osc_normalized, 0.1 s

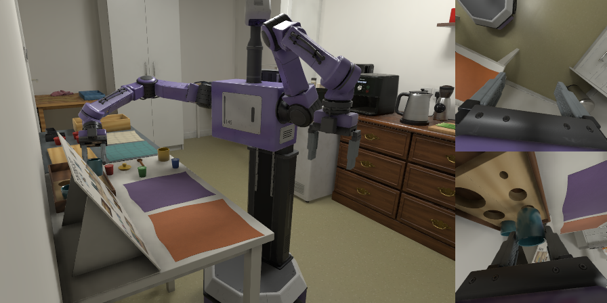R 608 -286 110, 35 63 -69, -88 47 -1, 51. L 349 477 234, 0 0 -100, 0 100 0, 94. Base. Camera 1108 788 503, -72 -63 -31, -66 75 1

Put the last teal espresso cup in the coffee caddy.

[0.129, -0.016, -0.004, 0.020, -0.001, -0.123, 0.13, 0.000, 0.000, 0.000, 0.000, 0.000, 0.000, -1.00, 0.000, 0.000, 0.000]
